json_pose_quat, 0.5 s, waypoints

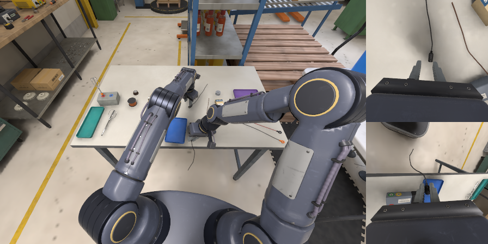R 415 19 112, 4 41 -91, -35 86 37, 13. L 709 69 57, 17 -1 -99, -58 -81 -9, 30. Camera 47 9 737, 59 8 -80, 14 -99 0
{"right": {"position": [0.415, 0.019, 0.112], "rotation": [0.055, -0.170, 0.963, 0.202], "gripper": 0.013}, "left": {"position": [0.709, 0.069, 0.057], "rotation": [0.020, -0.948, 0.306, -0.083], "gripper": 0.030}}

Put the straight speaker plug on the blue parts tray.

{"right": {"position": [0.490, 0.085, 0.091], "rotation": [0.032, -0.146, 0.983, 0.105], "gripper": 0.000}, "left": {"position": [0.683, 0.183, 0.124], "rotation": [0.054, -0.943, 0.305, -0.125]}}
